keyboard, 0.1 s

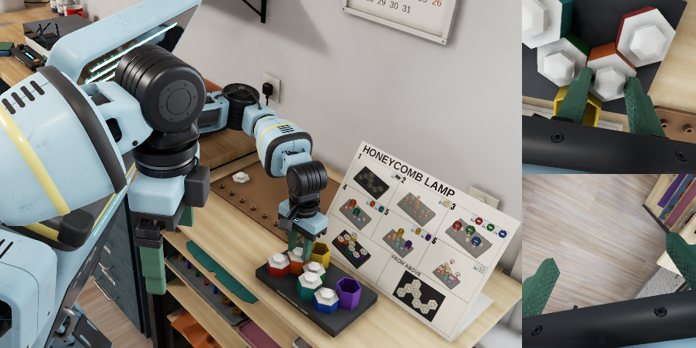R -90 428 476, 0 100 0, 15 0 99, 110. L 126 846 946, 0 100 0, -69 1 72, 35. Base. Camera 927, 2 55 83, 100 -4 0

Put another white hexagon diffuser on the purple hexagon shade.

L> r8 z7
